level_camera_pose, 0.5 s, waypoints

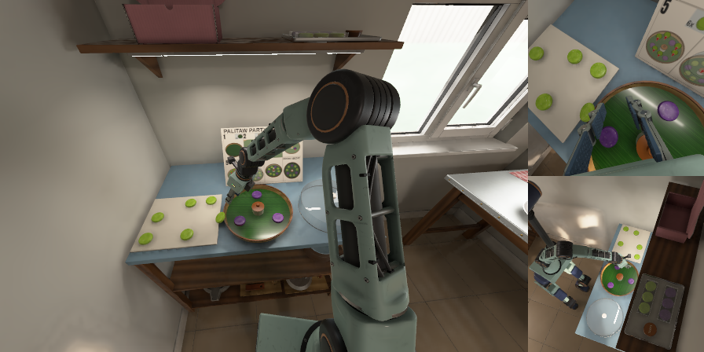R -134 581 524, -34 91 23, 56 0 83, 47. Camera 673, 0 66 75, 100 0 0
R466645381466591523556500583047

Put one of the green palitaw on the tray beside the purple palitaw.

R460640374472595515533495594063
